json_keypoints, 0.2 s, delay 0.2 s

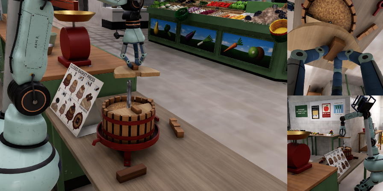R 394 53 401, 7 -6 -100, 100 0 7, 15, tips 0 -23 146, 6 11 141, -6 11 142. Base. Camera -83 -974 701, 42 83 -37, 90 -44 4
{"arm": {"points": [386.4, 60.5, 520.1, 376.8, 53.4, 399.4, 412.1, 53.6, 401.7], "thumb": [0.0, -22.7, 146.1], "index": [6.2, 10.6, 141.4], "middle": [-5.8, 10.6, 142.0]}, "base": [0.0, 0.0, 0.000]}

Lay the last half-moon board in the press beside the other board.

{"arm": {"points": [368.9, 122.9, 476.5, 358.6, 115.6, 356.7, 379.0, 117.5, 356.6], "thumb": [0.0, 1.5, 133.7], "index": [-4.8, -5.3, 130.4], "middle": [6.2, -6.3, 130.0]}, "base": [-0.1, 0.0, 0.000]}
